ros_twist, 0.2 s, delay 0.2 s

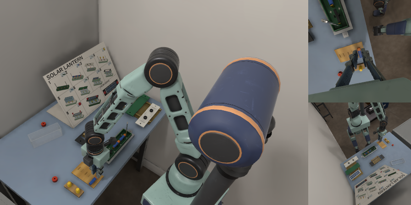R 333 194 67, 0 -1 -100, -98 -18 0, 17. Base. Camera -91 490 1025, 41 -59 -70, -72 -68 15

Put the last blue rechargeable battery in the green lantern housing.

twist: {linear: {x: 0.002, y: 0.001, z: -0.013}, angular: {x: 0.00, y: 0.00, z: 0.00}}
gripper: {position: 0.017}
cmd_vel: {linear: {x: 0.000, y: 0.000}, angular: {z: 0.00}}
